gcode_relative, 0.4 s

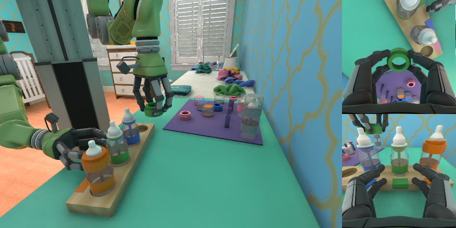R 498 105 59, 51 85 -14, 86 -51 0, 61, tips 18 -38 146, 18 39 146, -18 39 146, -18 -38 146. L 499 274 152, 0 0 -100, -92 -39 0, 35, tips 19 25 146, 18 -26 146, -18 -26 146, -18 25 146. Base. Camera 925 160 322, -85 33 -40, 38 92 -5

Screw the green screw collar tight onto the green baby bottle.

T1 G91 G1 X0.0 Y0.0 Z0.0 A0.0 B0.0 C0.0 S61.7
T2 G91 G1 X11.5 Y-44.9 Z16.9 A0.0 B0.1 C15.9 S20.4
T2 M100 (index) 1.0 0.9 -0.3
T2 M100 (middle) 1.0 0.0 -0.3
T2 M100 (ring) 1.0 0.3 0.5
